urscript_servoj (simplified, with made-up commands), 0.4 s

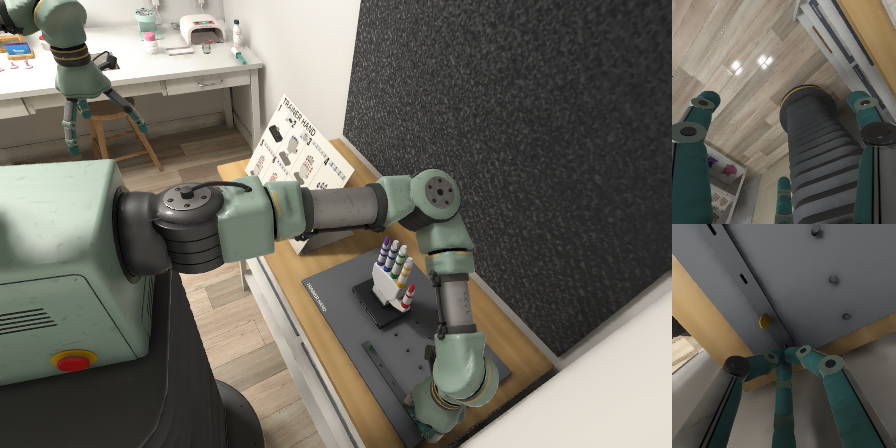R joints 84 83 127 102 78 71 107, -178 -583 44, 0 0 -100, -69 -72 0, 0, tips 0 -6 146, 8 4 146, -6 3 147. L joints 111 10 -96 87 -104 107 -49, 482 -14 337, 0 0 -100, 0 -100 0, 142, tips 0 82 147, 71 -41 147, -71 -41 147. Torso joints 400. Base. Camera -326 -276 820, 65 -26 -71, -27 -96 11
right: servoj([1.4680, 1.4451, 2.2126, 1.7820, 1.3693, 1.2351, 1.8661])
right: rq_move(255)
right: set_thumb([0.000, -0.006, 0.146])
right: set_index([0.008, 0.004, 0.146])
right: set_middle([-0.006, 0.003, 0.147])
left: servoj([1.9345, 0.1770, -1.6839, 1.5207, -1.8091, 1.8737, -0.8491])
left: rq_move(0)
left: set_thumb([0.000, 0.082, 0.147])
left: set_index([0.071, -0.041, 0.147])
left: set_middle([-0.071, -0.041, 0.147])
set_torso([0.400])
set_base([0.000, 0.000, 0.0000])

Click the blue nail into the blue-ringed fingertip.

right: servoj([1.4508, 1.3957, 2.1403, 1.8252, 1.3343, 1.3504, 1.8366])
right: rq_move(254)
right: set_thumb([0.000, 0.006, 0.140])
right: set_index([-0.008, -0.005, 0.135])
right: set_middle([0.009, -0.006, 0.136])
left: servoj([1.9341, 0.1773, -1.6843, 1.5198, -1.8090, 1.8736, -0.8502])
set_base([0.000, 0.000, 0.0002])
